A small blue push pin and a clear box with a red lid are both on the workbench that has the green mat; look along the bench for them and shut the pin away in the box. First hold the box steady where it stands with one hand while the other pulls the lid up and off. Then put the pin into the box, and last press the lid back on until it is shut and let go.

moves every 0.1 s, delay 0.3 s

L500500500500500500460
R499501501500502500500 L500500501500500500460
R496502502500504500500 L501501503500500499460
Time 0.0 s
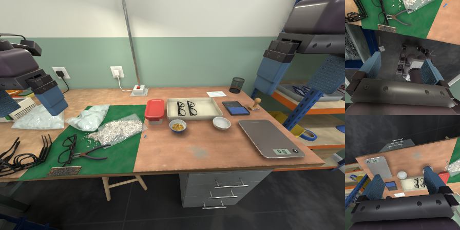C538 R556522298500600500400500494094e638492274 L430537301500600499600500505094e360505252

R492503505501509500500 L503503507500500497500
R488505507502515500500 L504504512500500495460
R483509510502521501500 L506505517500500493461
R479512513503526501500 L508506520501500492500
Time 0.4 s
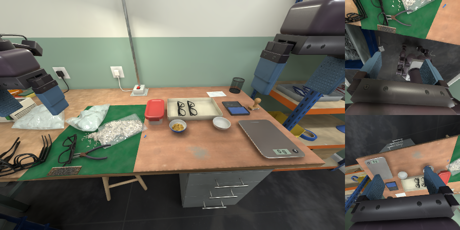C538 R555522299500600500400500498094e637492275 L430537302501600499600499505084e360506253

R476514515504530502500e482495520 L509508523501500491500
R475515516505531502500e481495520 L509509524501500490500
R475516516506531503500e481495519 L510509524501500490500
R474518516506532504500 L509510524501500490500
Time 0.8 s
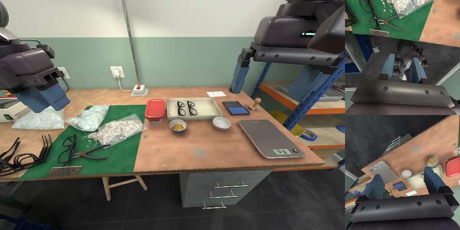C538 R547526304500600504405499531094e632491282 L433540309511599500599489505038e360507256

R474518516507532505500 L510510525501500490500
R475519515507531505500 L509511524501500490500
R475520516508531506500e478500519 L510511524501500490500
R475521517509531507500e477499518 L509512524501500490500
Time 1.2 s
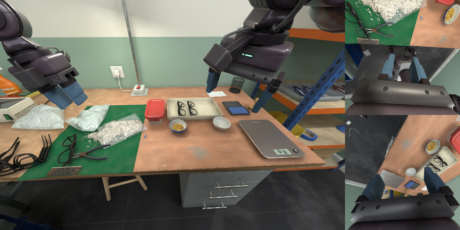C538 R536533310499599513429490570094e624489290 L437544319525597501597475505038e362511260

R474521516509530508500 L509512524501500490500
R474522516510530510500 L509513524500500490500
R475522517510530511500 L509513524500500490500
R476522516510529511500 L509513524501500490500
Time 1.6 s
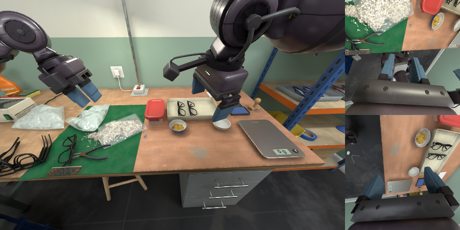C538 R526542317499597525469476592094e614490299 L441549330539592502592461505038e364516266

R476522516511528512500e473509517 L509512523501500490500e507511512
R475523516511528514500e472511517 L509513523501500490500
R475523516511528516500 L509513524501500490500
R475525517512527516500 L509514525501500490500
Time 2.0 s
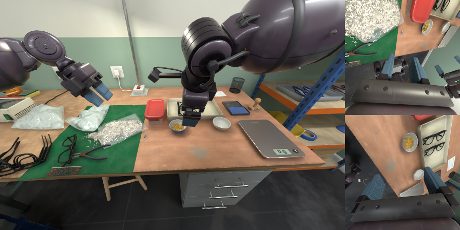C538 R515551324498592539514462591094e603493307 L445554340552585502585448504038e366522271

R475525517513526518500 L509513525501500490500
R474524516513526519500 L509514524501500491500
R474524517513525521500e471530513 L509514524501500491500
R474525517513523522500e472532511 L509515524501500490500
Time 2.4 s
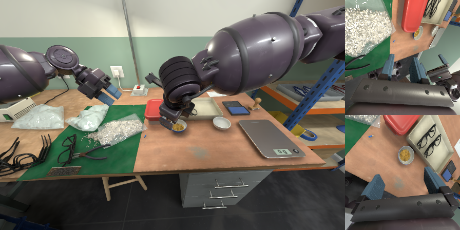C538 R504561331497583555557456570094e591500314 L449560350564577502577436504038e370528276

R476526516513522522500e473536509 L509515523501500490500
R476525516513521523500e474540507 L509515523500499490500
R478522514513518521500e477537504 L508513521500499491500
R482519512511514518500e480532502 L506511518501500493500
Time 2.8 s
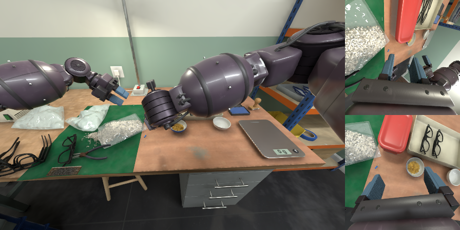C538 R493572338495571571588470536094e579513320 L452566360574567503567426503038e375537283

R487513508509510514500e486523500 L504507513501500495500
R492509505506507509500 L503506508500500497500
R496505503503504505500 L502503504
hold
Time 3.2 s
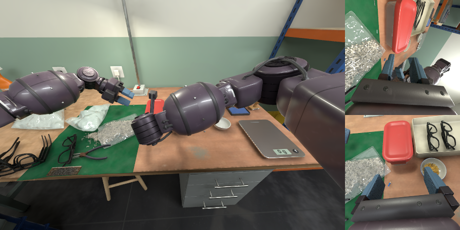C538 R484580344496557582599494509094e569528322 L455571368582558504558418502038e381545288

hold
hold
R499502503501499500500 L501502500
R499506506503499500500 L503505501
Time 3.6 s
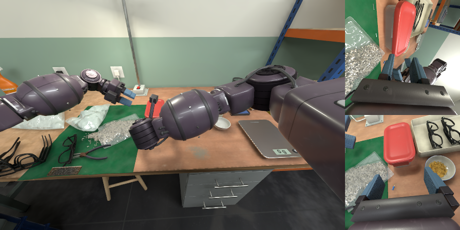C538 R483583345496553585600500504094e566533322 L456573370583556504556417503038e383547289

R499512512506500500500 L506509503500500499500
R498515517509500500500e490503500 L508512504
R497517520510499500500e485495501 L509513504
R497516521510499501500e480489501 L509513504
R498516519508500501500e479488500 L509514504
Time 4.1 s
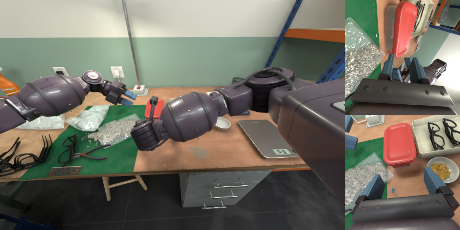C538 R482585348496549587600500505094e565535322 L457575371583556504556417502038e384548290

R499512518505500500500e481488499 L509514504
R499508515e488493499 L509513504
R500506514501500500500e494498500 L508513504
R500507513e497502500 L507511503
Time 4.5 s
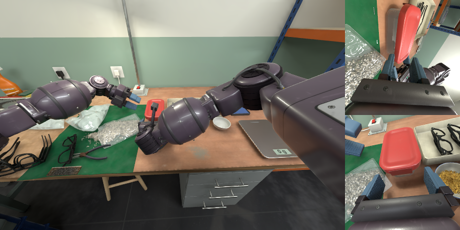C538 R481592356495536593600500505094e558531322 L461580372583555504555417503038e388551291

R500506512e497501500 L504507502
R500502509e496497500
R500501505e495495500 L501500499
Re496497500 L500501500
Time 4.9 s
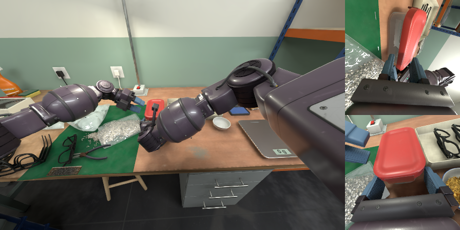C538 R481596362495534594600500505094e554530321 L464586374583556503556417503038e391554293

hold
hold
hold
hold
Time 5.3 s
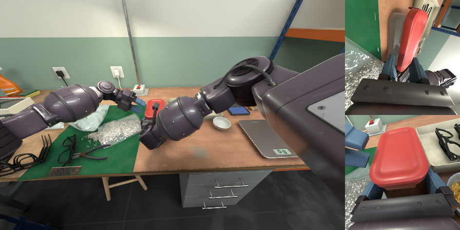C538 R481596365495534594600500505094e552528321 L465586374583556504555417502038e391555293

hold
R500500500500500500472
hold
hold
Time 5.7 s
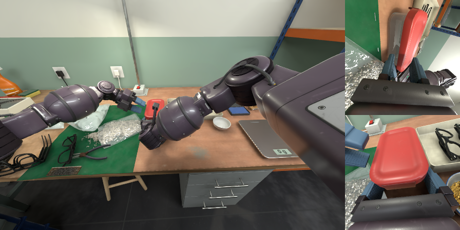C538 R481596365495534594600500505094e552528321 L465586374583556504556417502038e391555293

hold
hold
hold
hold
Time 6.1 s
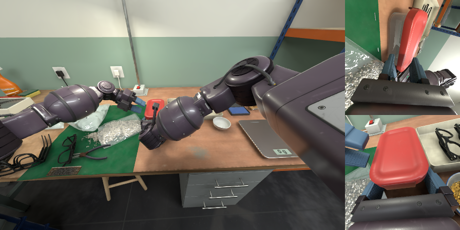C538 R481596365495534594600500505094e552528321 L465586374583556504555417502038e391555293

L501501500
L503502500
L506505501
L508506501500499500500
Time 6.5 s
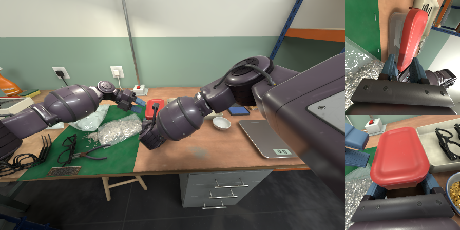C538 R481596365495534594600500505078e552528321 L465586374583556504555417502038e391555293

L509507500
L509506500
L508505501
L505503501
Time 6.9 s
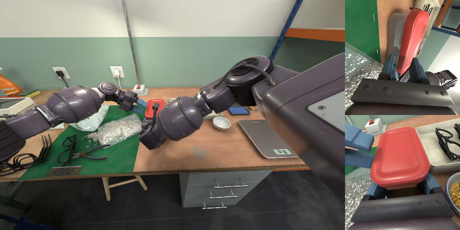C538 R481596365495534594600500505078e552528321 L467588374583555504555417503038e392556294

L502502500
hold
hold
hold
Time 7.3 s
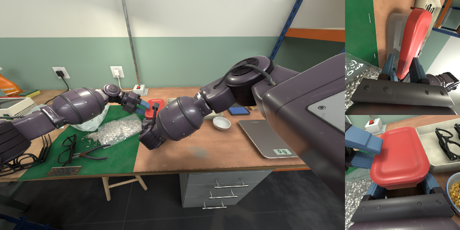C538 R481596365495534594600500505078e552528321 L470590374583556504555417503038e394557295

hold
hold
L500500500500500500462
hold
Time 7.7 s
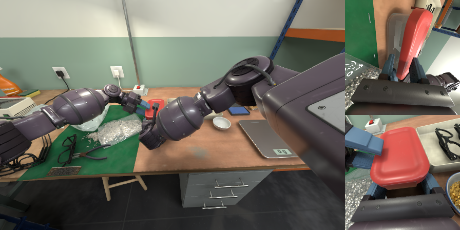C538 R481596365495534594600500505078e552528321 L471590374583556504555417503038e394557295

hold
hold
hold
hold
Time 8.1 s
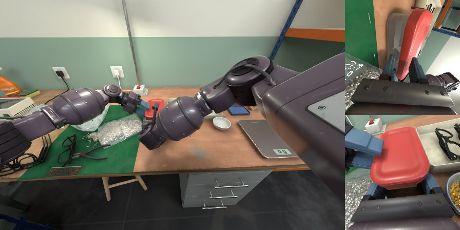C538 R481596365495534594600500505078e552528321 L470590374583556504555417503028e394557295

hold
L499499500
L499498500
L499497500500500499500
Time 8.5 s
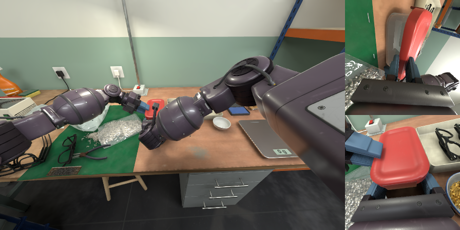C538 R481596365495534594600500505078e552528321 L471590374583555504555417503019e394557295

R500500501 L500495500e499496500
Le499496500
hold
hold
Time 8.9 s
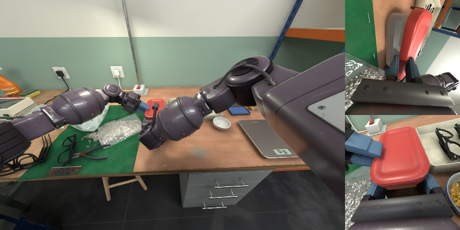C538 R481596365495534594600500505078e552528321 L471590374583555505555417503019e394557294

hold
R500500500 L500500500500500497500
L499500500501500495500
L499501500501500492500
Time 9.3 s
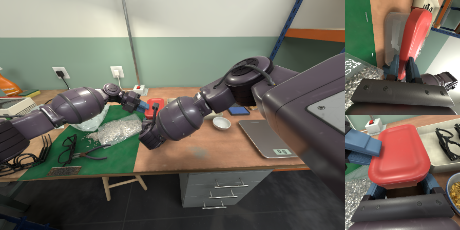C538 R481596365495534594600500505078e552528321 L471589374584555505555416503019e394556295

L499501500501500491500
L498501500500500492500
L497500500500500494500
L496495499500500496500
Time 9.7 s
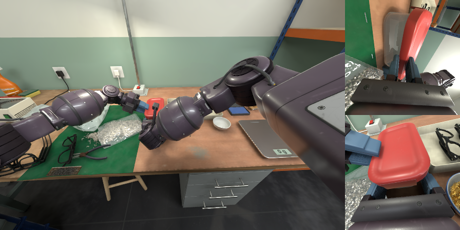C538 R481596365495534594600500505078e552528321 L470589374587549505549413503019e394559294

L495489499
L490482499
L486480499
L483482500e490487497
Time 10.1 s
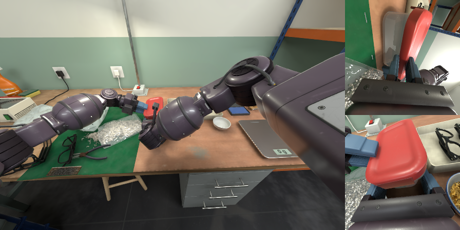C538 R481596365495534594600500505078e552528321 L469588374591541505541409502019e394562292

L486486500
L492492500
L497498499
hold
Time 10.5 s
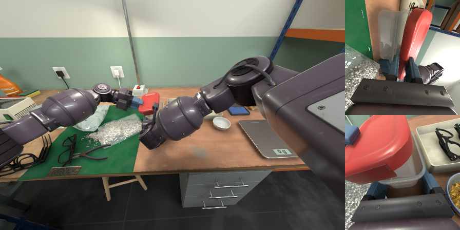C538 R481596365495534594600500505078e552528321 L464581374591540505540409502019e390558291

hold
hold
hold
hold
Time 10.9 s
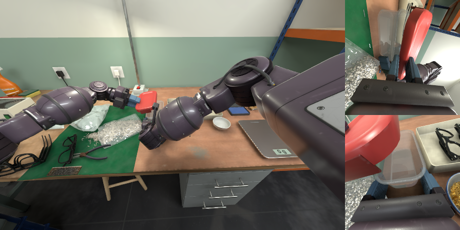C538 R480597365495534594600500505078e552529321 L462579374591540505540409502019e389557290

hold
hold
hold
hold
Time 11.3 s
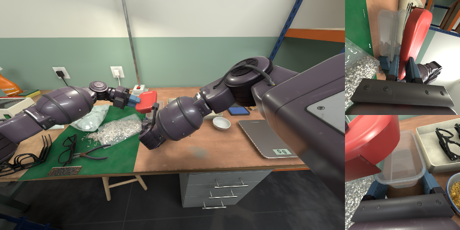C538 R480597365495534594600500505078e552529321 L462579374591540505540409502019e389557291

hold
hold
hold
hold
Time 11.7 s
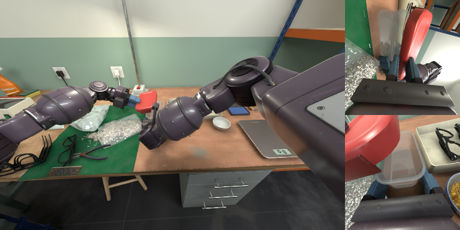C538 R480597365495534594600500505078e552529321 L462579374591540505540409502019e389557291

hold
hold
hold
hold
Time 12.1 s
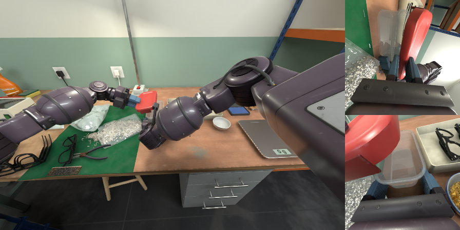C538 R480597365495534594600500505078e552529321 L462579374591540505540409502019e389557291

hold
hold
hold
hold
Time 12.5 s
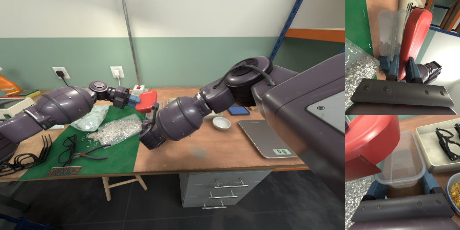C538 R481597365495534594600500505078e552529321 L462579374591540505540409502019e389557291

hold
hold
hold
hold
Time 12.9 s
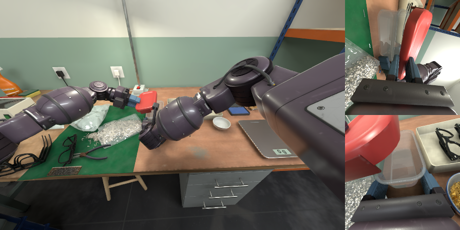C538 R481597365495534594600500505078e552529321 L462579374591540505540409502019e389557291

hold
hold
hold
hold
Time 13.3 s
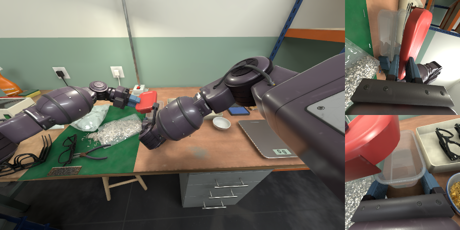C538 R481597365495534594600500505078e552529321 L462579374591540505540409502019e389557291

hold
hold
hold
hold
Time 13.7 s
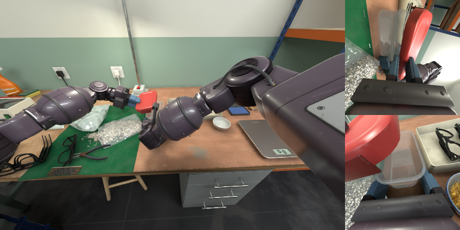C538 R481597365495534594600500505078e552529321 L462579374591540505540409502019e389557291

hold
hold
hold
hold
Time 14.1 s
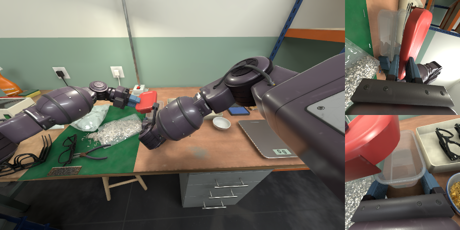C538 R481597365495534594600500505078e552529321 L462579374591540505540409502019e389557291

hold
R500500500500500500516 L497499500
L493498500
L486496499
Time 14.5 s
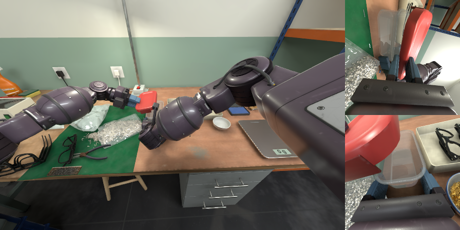C538 R481597365495534594600500505078e552529321 L462579374591540505540409502019e389557291

R500499498 L480494499
R500497495 L474492499
R500494491e496489500 L471492498
R501492486e492482499 L470491498
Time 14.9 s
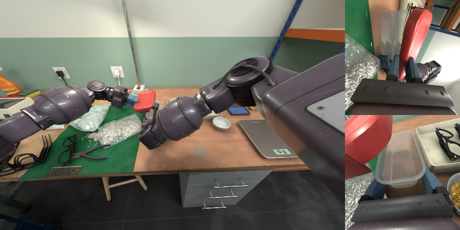C538 R480597365495534594600500505093e552529321 L459578374591540505540409502019e388556290

R500489483499500500500e495482499 L470491498
R500487483496501501500e502485500 L473491499
R499485484491502502500e507485500 L478494499
R496482487484503504500e511481500 L484496500
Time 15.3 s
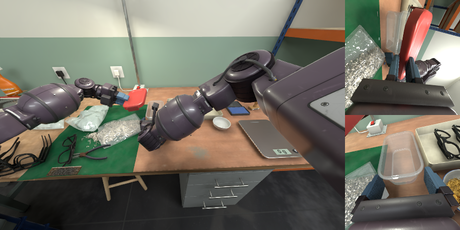C538 R481594361495534594600500505094e551524321 L447575373591540505540409502019e383554287

R494480489478504505500 L490496499
R493482490474505506500 L495498500
R492487490472506506500
R492490490472507505500e511500501 L500501500
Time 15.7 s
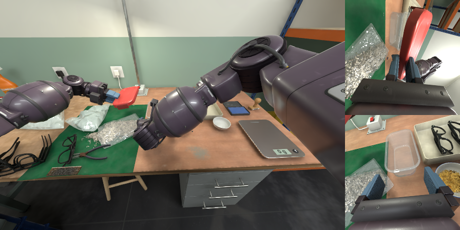C538 R480588355496546589600504503094e553517321 L437572372591540505540409502019e380552285

R492492490472507504500e507503501
R493496490472507504500
R492497490473508503500
R492500489473509502500
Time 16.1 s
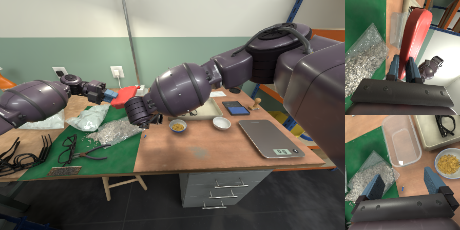C538 R477582350497576565599510492094e559513321 L436571372591540505540409502019e380552284

R492503488473509501500
R494506490476507501500
R495507492481506500500
R497507495488504500500
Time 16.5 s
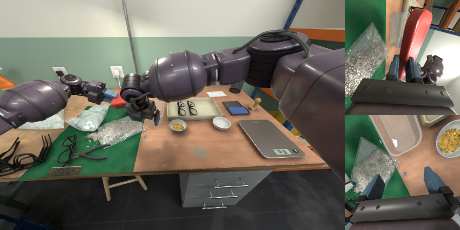C538 R474580346499596529597508477094e558517322 L436571372591540505540409502019e380551284

R498506497495502500500
hold
R500501500500500500500
hold
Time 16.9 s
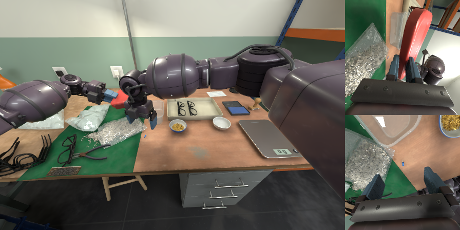C538 R472583342500600501594500467094e555523322 L436571372591540505540409502019e380551284

hold
hold
hold
hold
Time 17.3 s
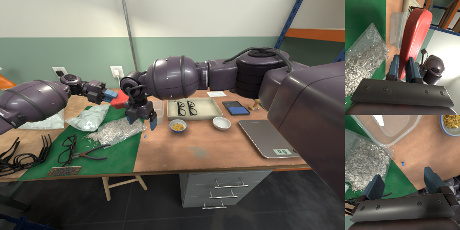C538 R471584342500600500594500467094e555523322 L436571372591540505540409502019e380551284

hold
hold
hold
hold
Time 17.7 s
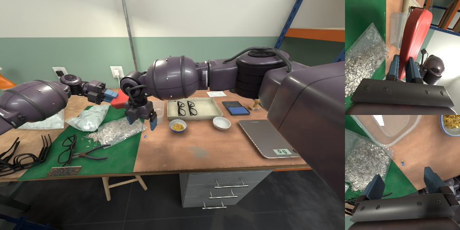C538 R471584342500600500594500467094e555523322 L436571372591540505540409502019e380552284

hold
hold
hold
hold
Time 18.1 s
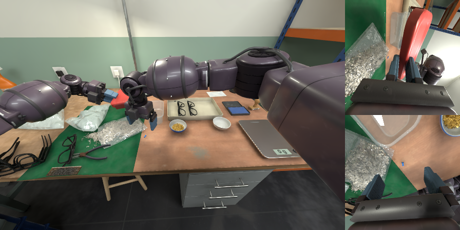C538 R471584342500600500594500467094e555523322 L436571372591540505540409502019e380552284

hold
hold
hold
hold
